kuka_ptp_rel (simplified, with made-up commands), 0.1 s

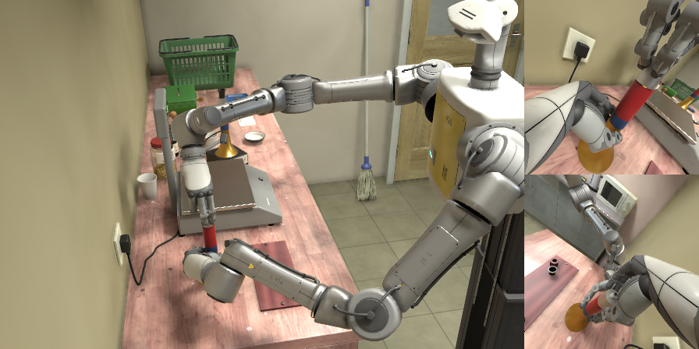R joints 81 25 -62 61 109 -74 -53, 720 28 221, -1 -3 -100, -19 98 -2, 37, tips 14 24 134, 26 77 135, 7 78 135, -11 43 72. L joints 37 24 -29 78 84 -43 24, 724 28 89, -20 -87 -46, -97 23 0, 23, tips 14 -25 134, 25 -64 135, 6 -66 135, -11 -64 131. Torso joints 873. Base. Camera 526 1115 941, 4 -87 -49, -100 -2 -4

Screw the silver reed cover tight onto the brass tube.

R: PTP_REL {A1 0.07, A2 -0.20, A3 0.04, A4 -0.40, A5 0.00, A6 -0.09, A7 -0.17}
R: GRIP(34.7)
R: SET_thumb({thumb_x 0.1, thumb_y 2.2, thumb_z 0.0})
R: SET_index({index_x 0.2, index_y -2.6, index_z 0.0})
R: SET_middle({middle_x 0.0, middle_y -2.4, middle_z 0.0})
L: GRIP(8.7)
